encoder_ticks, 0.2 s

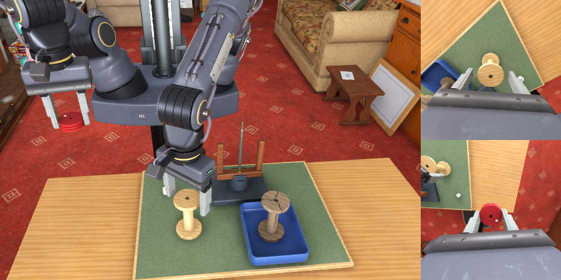R joints 26 34 57 89 -46 85 -149, 478 -185 258, 0 0 -100, 12 -99 0, 47. L joints -19 59 -1 65 -20 64 -14, 580 34 109, 0 0 -100, -68 -73 0, 80. Torso joints 522. Base. Camera 1091 20 642, -80 10 -60, 12 99 0
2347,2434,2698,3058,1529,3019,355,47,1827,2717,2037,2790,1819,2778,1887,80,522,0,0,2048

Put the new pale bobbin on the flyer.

2347,2433,2698,3058,1529,3019,355,38,1827,2714,2037,2796,1816,2771,1883,40,522,0,0,2048
